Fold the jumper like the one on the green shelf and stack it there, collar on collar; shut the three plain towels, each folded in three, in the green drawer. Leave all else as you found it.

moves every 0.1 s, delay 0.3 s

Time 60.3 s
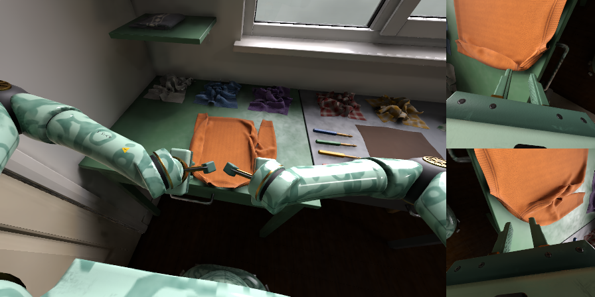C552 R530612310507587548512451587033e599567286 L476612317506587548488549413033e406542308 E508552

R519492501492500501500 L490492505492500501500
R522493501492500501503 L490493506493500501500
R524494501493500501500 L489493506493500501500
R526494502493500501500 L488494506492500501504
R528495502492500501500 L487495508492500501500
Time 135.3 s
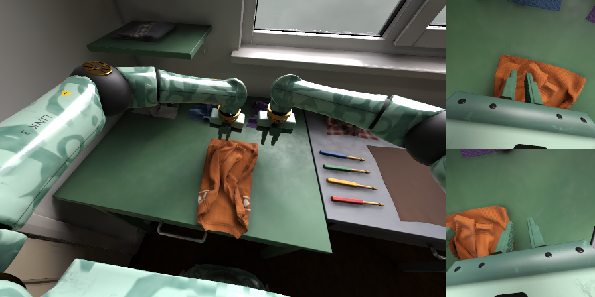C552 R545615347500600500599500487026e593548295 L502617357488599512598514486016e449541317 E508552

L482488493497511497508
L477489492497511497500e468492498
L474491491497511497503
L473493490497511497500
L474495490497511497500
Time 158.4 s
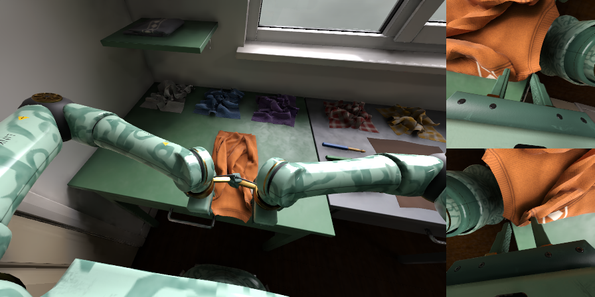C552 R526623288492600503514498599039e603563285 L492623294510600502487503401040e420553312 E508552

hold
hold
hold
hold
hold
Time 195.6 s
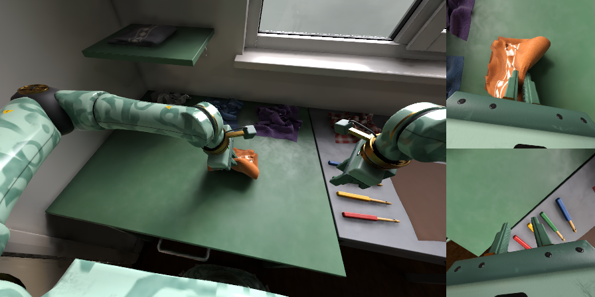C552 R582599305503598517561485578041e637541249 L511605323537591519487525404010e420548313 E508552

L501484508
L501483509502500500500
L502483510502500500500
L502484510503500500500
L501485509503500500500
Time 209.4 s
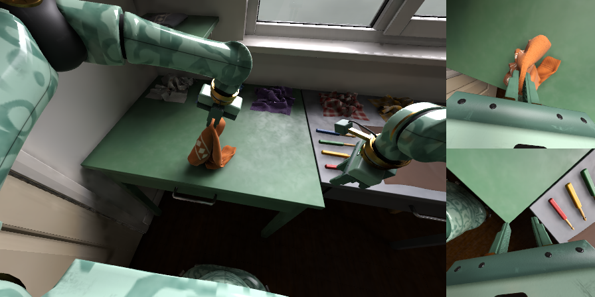C552 R582599305503598517561485578041e637541249 L493592347470594515593532484009e445518315 E508552

L514514497500500503500
L514513497500500503500
L513513498500500503500
L513513497500500503500
L514513497501500504500
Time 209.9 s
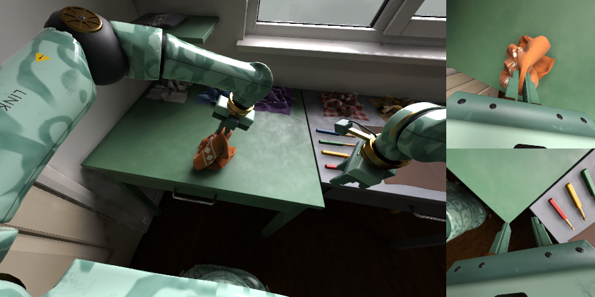C552 R582599305503598517561485578041e637541249 L501600346463592514591538485009e457524315 E508552

L514513497501499504500
L514514498500499503500
L513514498500500503500
L514513497
L514513497501500502500e517522492
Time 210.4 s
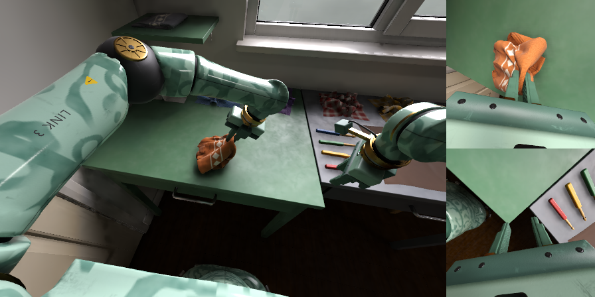C552 R582599305503598517561485578041e637541249 L508607345457590513588544485009e469531313 E508552

L514514497501500502500e517524491
L513514498501500502500e518523489
L513513498501500502500e518522488
L511511498e515518488
L508508498
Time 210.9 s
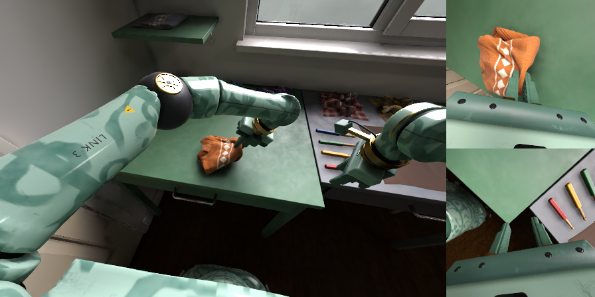C552 R582599305503598517561485578041e637541249 L516615344454588513587548486009e480542308 E508552

L504503499500501501500
hold
L500500500
hold
hold
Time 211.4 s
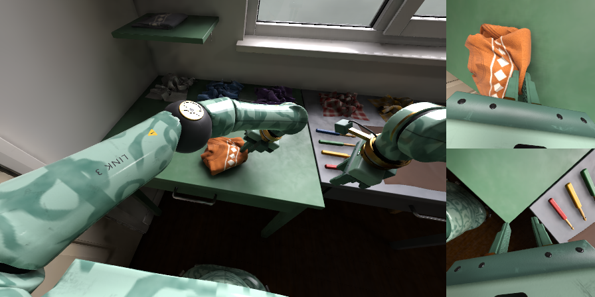C552 R582599305503598517561485578041e637541249 L521620343452587514585550485009e487550303 E508552

hold
L499499500501500500510
hold
hold
L500499499500500500503
L500500499500500500514
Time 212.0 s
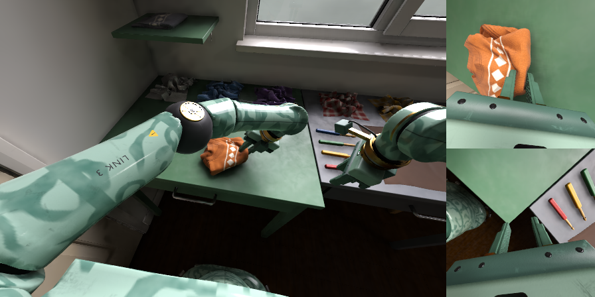C552 R582599305503598517561485578041e637541249 L521620343452586514585550485019e487550303 E508552

hold
hold
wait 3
L504491499499500498500
L507482498499500495500
L508475498498500492500
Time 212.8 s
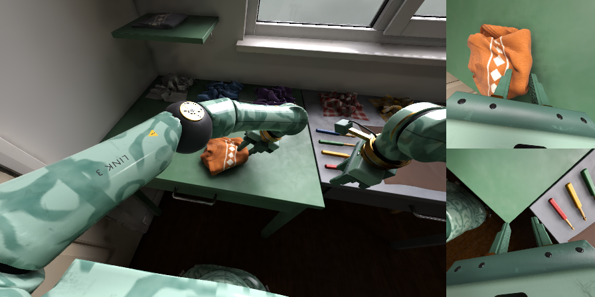C552 R582599305503598517561485578041e637541249 L521620343452586514585550486033e487550303 E508552

L506472499497500490503
L501474499497502490500
L494479499496505490500
L484482499496506491500
L475484498495507491500
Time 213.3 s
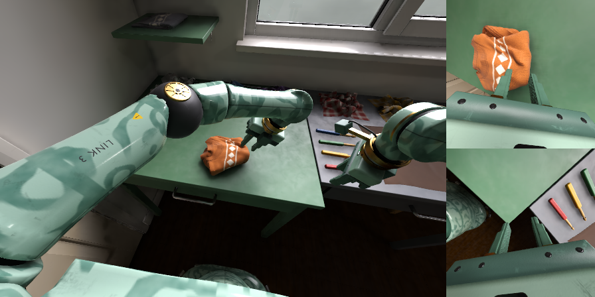C552 R582599305503598517561485578041e637541249 L524610342463592512591538484036e479540309 E508552

L467486497495507491500
L462488498495507491503
L461490499495507491500
L462493499495507492500
L464497500496508494500
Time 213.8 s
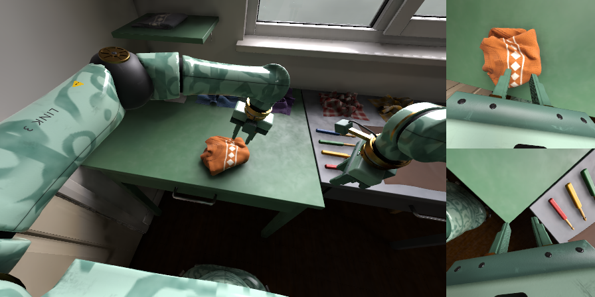C552 R582599305502598517561485578041e637541249 L515602341479597508593522471036e458534316 E508552

L465500501496509495500
L467500502496510496500
L467500502497511497500
L467500502498511497500
L467500502497511497500
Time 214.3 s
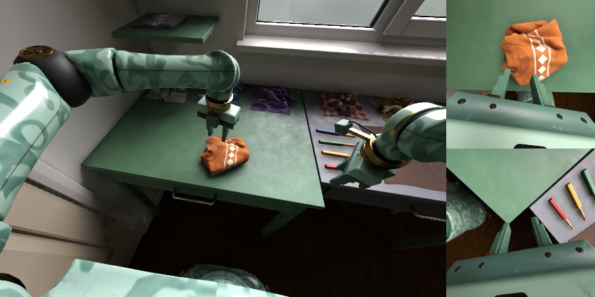C552 R582599305503598517561485578041e637541249 L495599341494600503590507457039e431535317 E508552

L466500502497511497500
L466500502497511497503
L467500502497510497500
L468500503498510497500
L473500503498509498500
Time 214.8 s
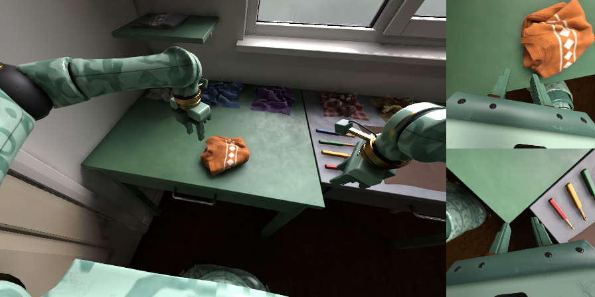C552 R582599305503598517561485578041e637541249 L478599342501600498579498439039e412539311 E508552

L480500502498506498500
L490499501499503499500
hold
hold
hold
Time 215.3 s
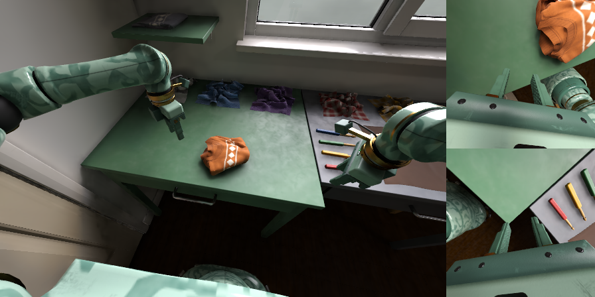C552 R582599305503598517561485578041e637541249 L463599344506600493567491427042e401542305 E508552

hold
B501500500
B504500500
B508500500
B512500500
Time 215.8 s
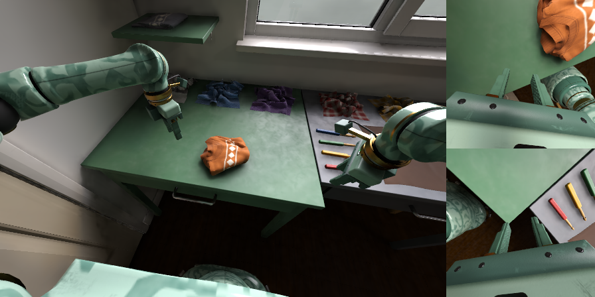C552 R582599305503598517561485578041e637541249 L462599344506600493567491426042e401542305 E508552

B515500500
B518500500
B521500500
B523500500
L499500500 B523500500
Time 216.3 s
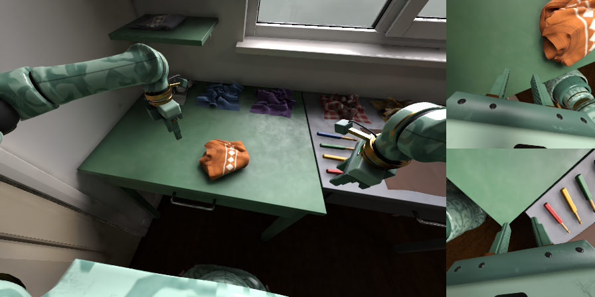C552 R582599305503598517561485578041e636541248 L462599344506600493567491426042e400542304 E508552

B523500500
B522500500
B519500500
B516500500
B513500500
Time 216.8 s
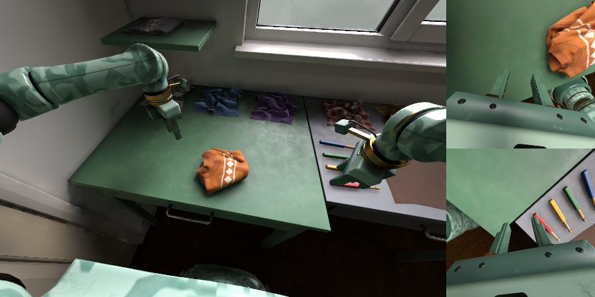C552 R582599305503598517561485578041e636541248 L462599344506600493567491426042e400542304 E508552

B508500500
B504500500
hold
hold
hold
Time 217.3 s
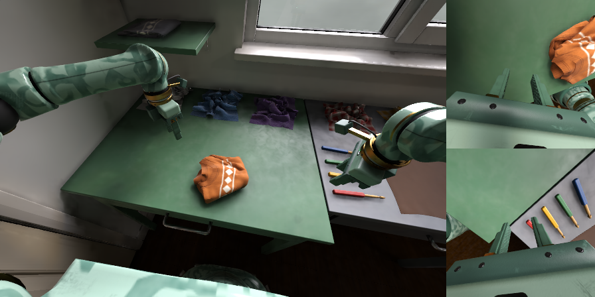C552 R582599305503598517561485578041e637541249 L462599343506600493567491426042e400541304 E508552

L505500497500497500503
L511500493501494501509
L517501490501491501500
L522502487501489501506
L523503486501488502500
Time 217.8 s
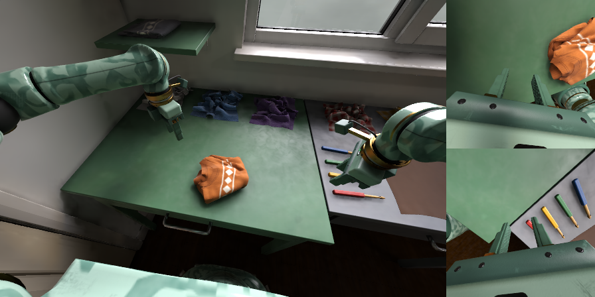C552 R582599305503598517561485578041e637541249 L463599343506600493569491428052e401541305 E508552

L524504485501488502506
L523505486501488501500
L523505486501488501507
L522505486501488502500
L522506486501488502506
